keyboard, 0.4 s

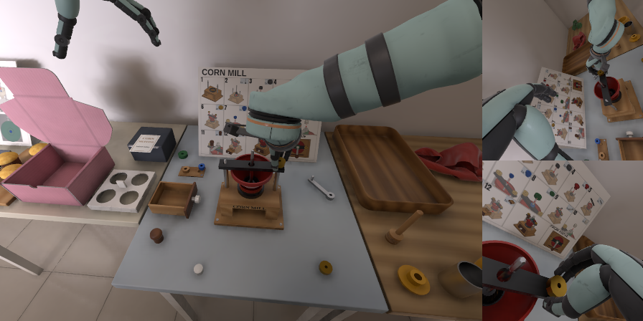R 89 326 344, 1 100 0, 52 0 85, 31, tips 12 17 104, 20 61 106, 5 61 106. L -193 90 338, 0 100 1, -87 0 -49, 81, tips 13 25 95, 18 -104 95, 3 -104 96. Base. Camera 500, 0 68 73, 100 0 0

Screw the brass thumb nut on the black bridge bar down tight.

R> f1 s1 k1 q47 x1 L> d1
